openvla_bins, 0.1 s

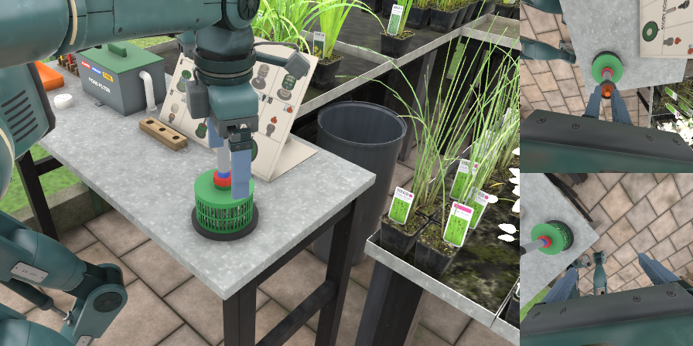R -43 -15 588, -2 81 58, 32 56 -76, 110. L -78 -146 782, -2 81 58, 91 -22 34, 19. Base. Camera 1409, 2 -81 -58

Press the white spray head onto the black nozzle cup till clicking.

128 128 128 128 128 128 255 116 119 137 128 128 128 43 128 128 128
